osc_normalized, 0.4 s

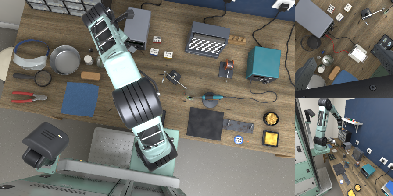R 606 69 1224, 12 -26 -96, -63 -77 13, 110. Camera 213 -73 2300, 17 1 -99, 16 -99 2

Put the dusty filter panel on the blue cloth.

[0.324, -0.563, -0.188, -0.169, -0.167, -0.514, -1.00]
